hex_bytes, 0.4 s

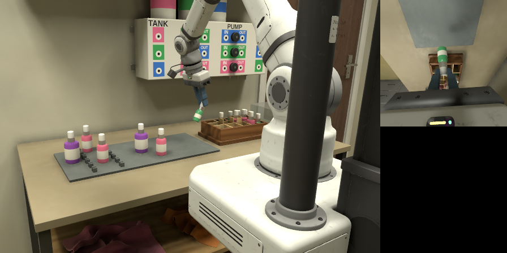R 52 227 1168, 28 95 14, -55 4 84, 17. Base. Camera 382, 0 26 96, 100 -2 0

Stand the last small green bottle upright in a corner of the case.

5DA99A8757F937588BFFF800800800
